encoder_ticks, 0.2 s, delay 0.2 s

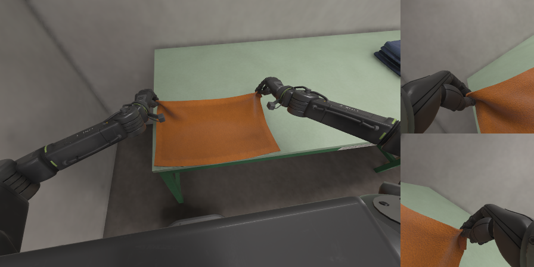R joints 44 72 -66 104 1 -21 89, 585 -328 907, 50 20 -84, 86 -1 50, 0, tips 14 39 104, 19 44 106, 4 41 105, -11 38 102, -23 40 92. L joints 51 42 -74 110 -3 -56 86, 588 95 906, 49 -21 -85, -87 1 -50, 0, tips 15 -33 105, 18 -42 106, 4 -43 106, -11 -38 102, -23 -40 92. Torso joints 712. Base. Head -9 57. Camera 122 -11 1368, 53 -8 -84, -15 -99 0
2549,2870,1302,3230,2064,1807,3059,0,14,39,104,19,44,106,4,41,105,-11,38,102,-23,40,92,2632,2529,1211,3301,2009,1413,3030,0,15,-33,105,18,-42,106,4,-43,106,-11,-38,102,-23,-40,92,712,0,0,2048,1950,2699

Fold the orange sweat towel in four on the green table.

2607,2832,1269,3173,2127,1819,2999,0,18,73,80,15,19,93,4,30,99,-11,38,102,-23,40,92,2653,2505,1217,3242,2034,1446,3011,0,19,-74,79,15,-19,93,4,-29,98,-11,-38,102,-23,-41,92,712,0,0,2048,1952,2697
